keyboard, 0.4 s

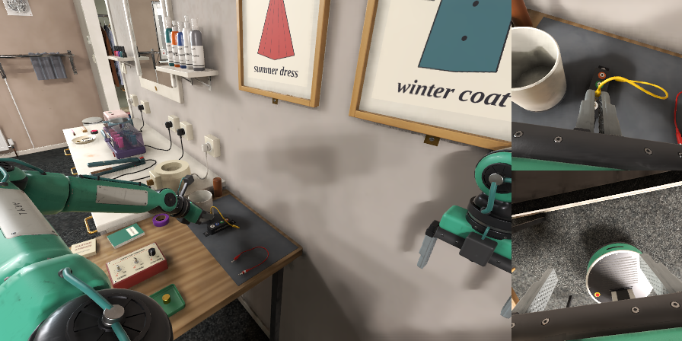R 349 365 300, 0 100 0, 61 0 -79, 110. L -167 553 736, 52 65 55, 72 1 -69, 7. Camera 632, 0 45 89, 100 0 0

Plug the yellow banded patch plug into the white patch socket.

L> d1 f10 s1 x6
